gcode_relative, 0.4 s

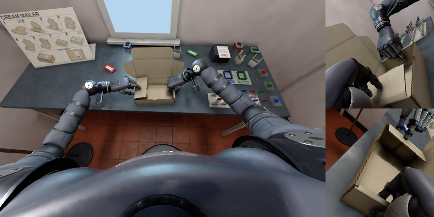R 482 -111 801, 1 2 -100, 13 99 2, 2, tips 15 32 124, 18 52 125, 6 46 62, -10 43 56, -22 41 51. L 494 104 840, 14 -53 -83, -20 81 -55, 22, tips 15 -22 124, 15 -74 125, 6 -44 74, -10 -40 66, -22 -39 60. Base. Camera 109 -6 1385, 42 -5 -90, -12 -99 0

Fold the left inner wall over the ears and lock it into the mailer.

T1 G91 G1 X0.0 Y0.0 Z0.0 A0.0 B0.0 C0.0 S0.0
T2 G91 G1 X0.0 Y-0.9 Z-11.1 A8.8 B2.5 C-6.6 S8.6
T2 M100 (thumb) 0.0 -7.9 -1.0
T2 M100 (index) 0.8 8.4 -1.6
T2 M100 (middle) 0.0 0.0 -3.1
T2 M100 (ring) 0.1 0.1 -3.6
T2 M100 (little) 0.2 -0.3 -3.6
